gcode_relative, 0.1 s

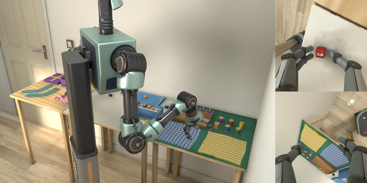R 433 -268 1050, 42 0 -91, -85 34 -40, 92, tips 0 -55 146, 12 54 147, -12 54 147. L -16 654 823, -3 -21 -98, 52 83 -19, 41, tips 0 30 145, 12 -29 146, -12 -28 147. Base. Camera -313 -1114 1819, 38 81 -44, 91 -42 0

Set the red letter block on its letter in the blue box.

T1 G91 G1 X0.0 Y0.0 Z0.0 A0.0 B0.0 C0.0 S92.0
T2 G91 G1 X0.0 Y0.0 Z0.0 A0.0 B0.0 C0.0 S38.7
T2 M100 (thumb) 0.0 -2.1 0.0
T2 M100 (index) 0.0 2.1 0.0
T2 M100 (middle) 0.0 3.2 0.0
